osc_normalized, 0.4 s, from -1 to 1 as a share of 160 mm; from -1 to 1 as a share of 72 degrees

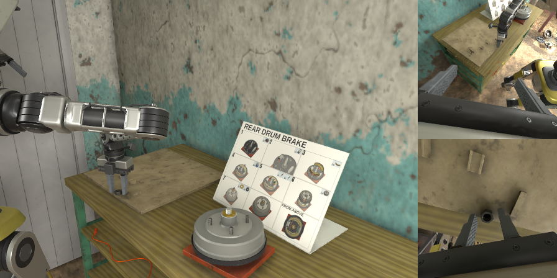R 284 -309 28, 0 0 -100, -15 -99 0, 40. L 411 123 389, -7 -77 -64, -98 16 -9, 110. Base. Camera -825 -841 631, 93 17 -34, 18 -98 -2

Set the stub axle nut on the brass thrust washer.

[0.000, -0.001, -0.007, 0.000, 0.000, 0.000, 1.00, 0.000, 0.000, 0.000, 0.000, 0.000, 0.000, -1.00, 0.000, 0.000, 0.000]
